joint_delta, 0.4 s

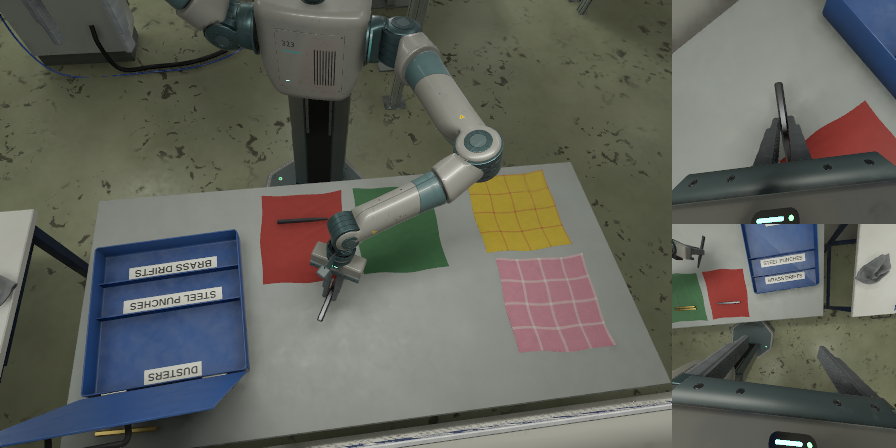R joints -10 140 42 85 -39 111 -151, 432 -369 1491, 0 0 -100, 0 -100 0, 128. L joints 98 29 -111 94 82 -62 53, 708 131 970, 27 -7 -96, -26 -96 0, 15. Torso joints 756. Base. Camera 1045 144 2045, -45 -2 -89, -11 99 4

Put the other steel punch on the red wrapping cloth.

R500497499508499495503500 L507521498643477522429495 T504
